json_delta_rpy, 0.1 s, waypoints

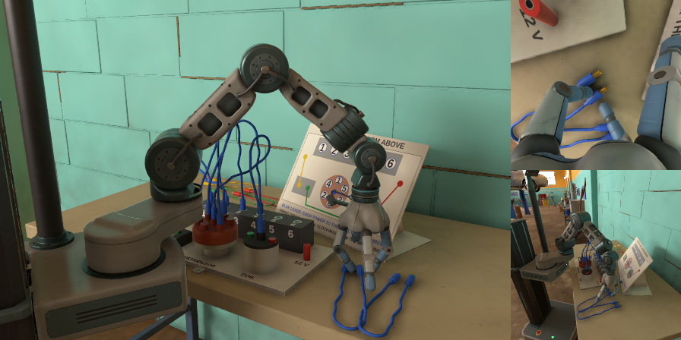R 575 -68 9, -1 0 -100, 87 -49 0, 24, tips 0 -21 157, 124 0 138, 0 22 158, -124 0 138. Base. Camera -78 -905 529, 41 87 -27, 90 -43 -2

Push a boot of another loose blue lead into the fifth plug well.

{"arm": {"position": {"x": -4.3, "y": 2.3, "z": -2.5}, "rotation": {"roll": 0.0, "pitch": 0.0, "yaw": 0.2}, "grip": 0.16, "thumb": {"thumb_x": 0.0, "thumb_y": -0.6, "thumb_z": 0.6}, "index": {"index_x": 0.6, "index_y": 0.0, "index_z": 0.1}, "middle": {"middle_x": 0.0, "middle_y": 0.1, "middle_z": 0.4}, "ring": {"ring_x": 0.5, "ring_y": 0.0, "ring_z": 0.3}}, "base": {"forward": 0.2, "left": 0.0, "turn_left": 0.0}}
